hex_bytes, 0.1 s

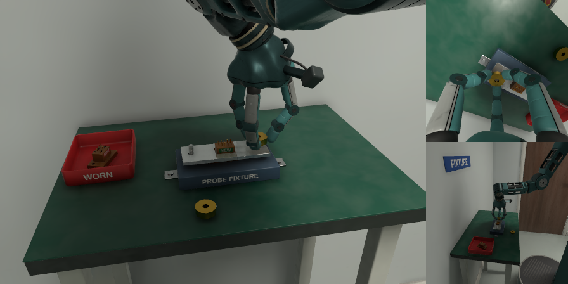R 64 267 502, 0 100 0, -99 0 -17, 22, tips 0 -20 152, 16 9 152, -17 10 153. Base. Camera 326, -2 48 88, 100 4 0

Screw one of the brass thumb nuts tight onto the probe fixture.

800800800805808946E288007A481A87484083477F841834800800800
